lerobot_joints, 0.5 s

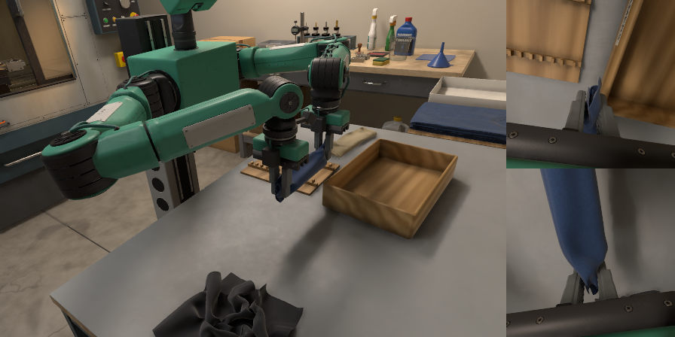R joints 93 60 -82 112 -85 100 -30, 530 -319 123, -1 -1 -100, 99 -15 -1, 17. L joints 97 2 -88 81 97 -93 -19, 562 -120 125, 0 0 -100, 99 -14 0, 15. Torso joints 502. Base. Camera 794 -876 514, -45 76 -48, 87 48 -6
{"right_j1.pos": 92.9, "right_j2.pos": 60.4, "right_j3.pos": -82.4, "right_j4.pos": 111.5, "right_j5.pos": -85.1, "right_j6.pos": 99.7, "right_j7.pos": -29.9, "right_grip.pos": 15, "left_j1.pos": 97.4, "left_j2.pos": 1.7, "left_j3.pos": -88.3, "left_j4.pos": 80.6, "left_j5.pos": 96.7, "left_j6.pos": -92.7, "left_j7.pos": -19.0, "left_grip.pos": 13, "t1.pos": 501.6, "forward.pos": 0.0, "left.pos": 0.0, "turn_left.pos": 0.0}

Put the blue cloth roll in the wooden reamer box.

{"right_j1.pos": 93.1, "right_j2.pos": 48.6, "right_j3.pos": -83.0, "right_j4.pos": 100.1, "right_j5.pos": -86.6, "right_j6.pos": 99.0, "right_j7.pos": -28.3, "right_grip.pos": 7, "left_j1.pos": 96.7, "left_j2.pos": 5.7, "left_j3.pos": -88.0, "left_j4.pos": 73.5, "left_j5.pos": 95.2, "left_j6.pos": -93.9, "left_j7.pos": -31.4, "left_grip.pos": 5, "t1.pos": 500.7, "forward.pos": 0.0, "left.pos": 0.0, "turn_left.pos": 0.0}
